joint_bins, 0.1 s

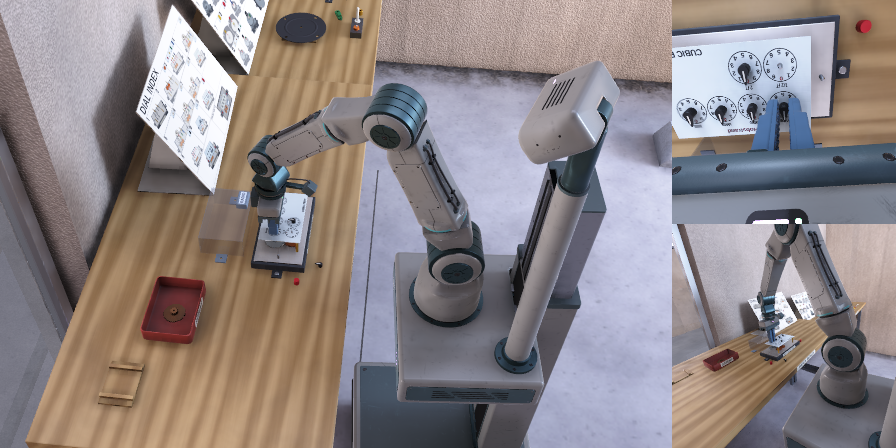R joints 0 18 -22 119 9 45 -24, 451 -138 81, -1 0 -100, 7 100 0, 9. Torso joints 487. Base. Camera 309 1080 1489, 0 -66 -75, -100 -2 2

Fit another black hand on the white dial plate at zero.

128 129 128 128 129 127 128 0 128 128 128 128
